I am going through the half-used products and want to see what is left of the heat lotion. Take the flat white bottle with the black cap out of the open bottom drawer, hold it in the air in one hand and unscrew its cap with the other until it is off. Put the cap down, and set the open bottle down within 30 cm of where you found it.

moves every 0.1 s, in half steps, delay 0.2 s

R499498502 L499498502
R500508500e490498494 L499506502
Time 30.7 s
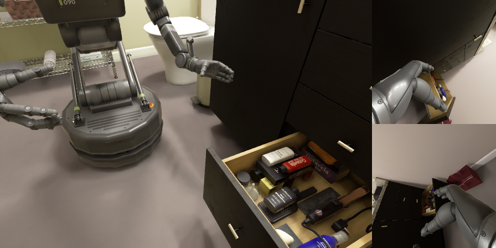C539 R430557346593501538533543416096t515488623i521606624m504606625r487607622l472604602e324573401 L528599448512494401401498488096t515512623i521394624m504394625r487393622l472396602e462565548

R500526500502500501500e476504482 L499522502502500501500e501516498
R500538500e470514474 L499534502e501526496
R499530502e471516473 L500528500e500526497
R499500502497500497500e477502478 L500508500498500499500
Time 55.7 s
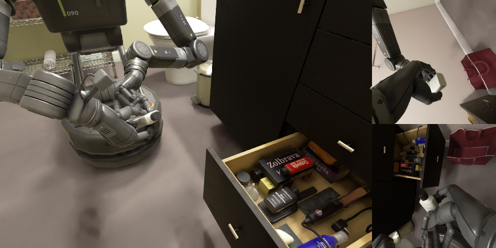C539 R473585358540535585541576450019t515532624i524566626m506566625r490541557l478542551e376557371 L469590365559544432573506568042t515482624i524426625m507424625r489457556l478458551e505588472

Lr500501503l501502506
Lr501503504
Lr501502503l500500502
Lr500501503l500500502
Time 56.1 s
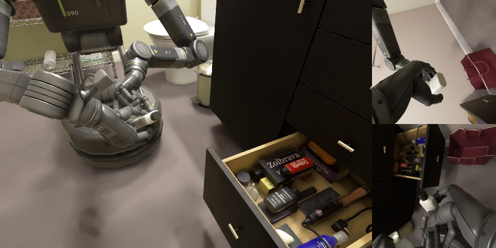C539 R473585358540535585541576450019t515532624i524566625m506566625r490542556l478542551e376557371 L469590365559545432573506568055t515488624i524418625m507418625r490459561l478460557e505588472

hold
Lr500499502l501501502
hold
L497496503
L494494508
L486492514501502498500
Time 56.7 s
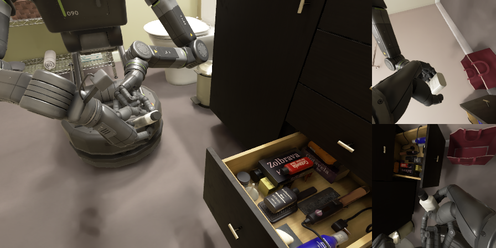C539 R473585358540535585541576450019t515532624i524566625m506566625r490542556l478542551e376557371 L469590365559545433573506568056t515489624i524418625m507418625r490460566l479461560e505588472

L474492522504508493500
L466494529509518486500
R499500502497500497500 L468498526518530476500
R497504503491502492500 L476504519524540468500
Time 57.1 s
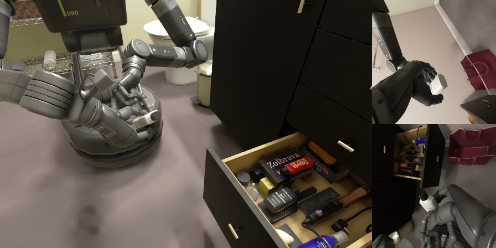C539 R473585358540535585541576450019t515532624i524566625m506566625r490542556l478542551e376557371 L465589368558544431576503565056t515489624i524418625m507418625r490460566l479461560e506587472

R495514503482504487500 L486508514528544461500
R493522505474506484500 L490508512529546462500
R493528505467506477500 L494506508532546462500
R492534506461508472500 L498506506532546462500
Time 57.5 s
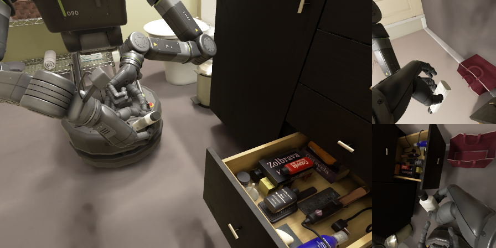C539 R473588359543539581544569443019t515532624i524566625m506566625r490542556l478542551e370561372 L461591371548543424588474541056t515489624i524418625m507418625r490460566l479461560e517577464

R489538507458508470500e442558535 L499508504533544460500
R489538509455508470500 L501508506535544461500
R491538508455510470500 L500506503536544463500
R492540509456510468500 L503506503536544463500t500497500i499503500m500503500
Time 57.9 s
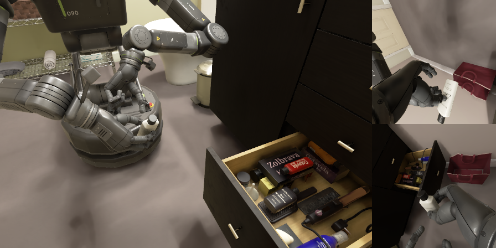C539 R472595359555550566551542425019t515532624i524566625m506566625r490542556l478542551e359572378 L460593372536549421584445504056t515489624i524418625m507418625r490460566l479461560e523565452

R489542509456508468500 L504506501538542464500t500491500i499509500m500508500
R489542509456508468500 L507506501540542465500t500497500i500501500m500501500
R492540509456508468500 L510506501540542465500t500490499i500504499m500504499r500500499l500500498
R492542509456510468500 L511508499541542467500t500498500i500504500m500504500r500500501l500500499
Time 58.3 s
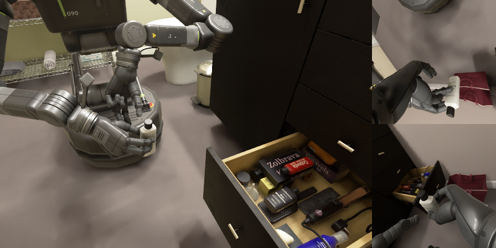C539 R471604360570555546552505415019t515532624i524565625m506566625r490542556l478542551e350581388 L461595373527561426562430465046t515484624i523423625m507423625r490460566l479461560e522556440

R494542508458510470500 L513510497543542468500t500497500i500505500
R494542508458510470500 L517510496541542469500t500498501i500504501m500504501l500500501
R495534506462508474500 L518510494536536475500t500493499i500502499m500502499r500500499l501500500
R494530508468506479500 L518512494529530480500t500499500i500501500m500501500r499500500l500500501
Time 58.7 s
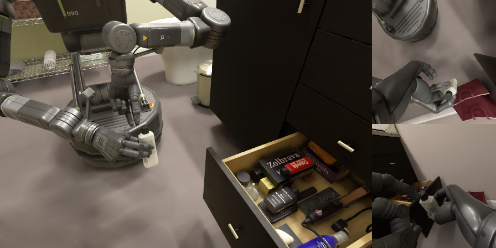C539 R470613360583549525544469415019t515532624i524565625m506566625r490542556l478542551e347588397 L463598373522575438531434431038t515480624i524427625m507426625r490460566l479461559e516549429

R496518505477504484500 L514512493520520488500
R497512503486502488500 L508512494514512493500
R499502502492502494500 L505508497t500501500
hold
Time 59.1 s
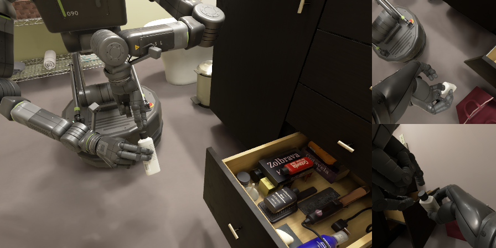C539 R469619361590541513535447423019t515532624i524565625m506566625r490542556l478542551e349589399 L466601372520583449509446416035t515478624i524428625m506428625r490460566l478461560e512547424

hold
hold
hold
L498502496
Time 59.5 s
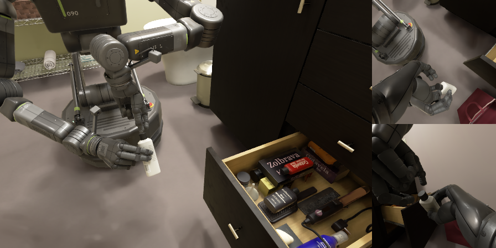C539 R469619361591540511533445423019t515532624i524565625m506566625r490542556l478542551e349590399 L467602371521584450507448415035t515478624i524428625m506428625r490460566l478461560e512547423

L498506493500498497500
L501512490501498496500
L502516488t500498500i500503500m500503500
L503516490t500496500i500505500m500505500
L501512493i500505500m500505500
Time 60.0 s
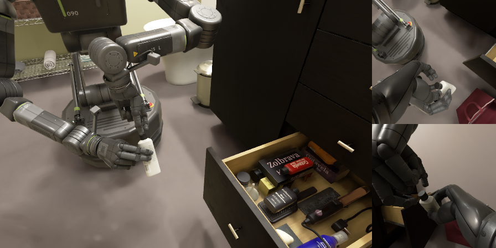C539 R469619361591540511533445423019t515532624i524565625m506566625r490542556l478542551e349590399 L467604370523584450507448415035t515478624i524428625m506428625r490460566l478461560e510547422

Lt500496500i500505500m500505500
R499498502 L500500500t500497500i500505500m500505500
Lt500497500i500505500m500505500
Lt500497500i500505500m500505500
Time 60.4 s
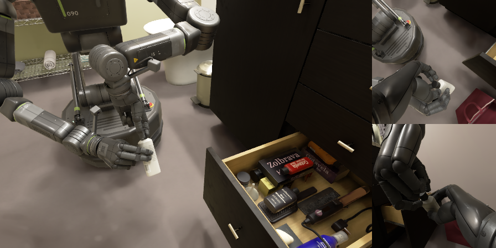C539 R469619361591540511533445423019t515532624i524565625m506566625r490542556l478542551e349590399 L467606368523584451507448415024t515474624i524435625m506434625r490460566l478461560e509548422

Lt500496500i500505500m500505500
Lt500496500i500505500m500505500
Lt500501500i500506500m500500499
Lt500494498i499503498m500504498r500500499l501500499
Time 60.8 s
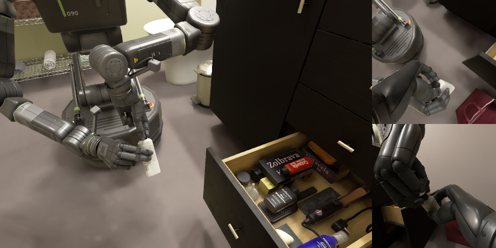C539 R469619361591540511533445423019t515532624i524565625m506566625r490542556l478542551e349590399 L467606368523584450507448415016t515471624i524441626m507439626r490460566l478461560e509548422

Lt501480493i498508496m499509495r500500497l501500498
Lt503468488i497513494m499514494l501500497
Lt502476491i498511496m499512495r500500497
L499496502497492503500t502477492r500500497l501500497
